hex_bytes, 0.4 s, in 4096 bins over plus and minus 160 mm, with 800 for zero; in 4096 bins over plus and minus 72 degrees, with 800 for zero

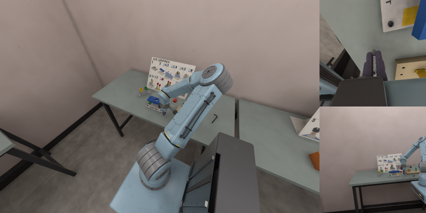R 34 640 524, -1 100 -1, 44 1 90, 6. Camera 684, 0 73 68, 100 0 0

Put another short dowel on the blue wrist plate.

A16A0754B800800800FFF
